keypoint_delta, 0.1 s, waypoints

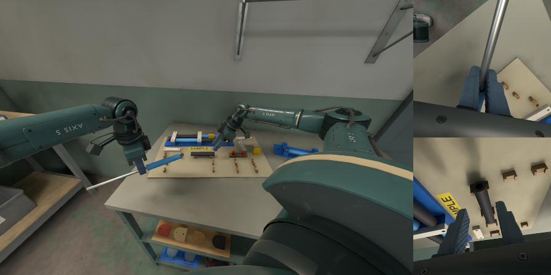R 42 407 526, -52 86 -1, 0 -1 -100, 37. L -216 346 320, -1 100 0, -52 0 85, 9. Base. Head -40 34. Camera 1287, 0 56 83, 100 0 0

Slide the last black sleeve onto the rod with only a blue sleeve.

R476521500500501499501502499 L499499500498501485501501514 B500500500 E505501
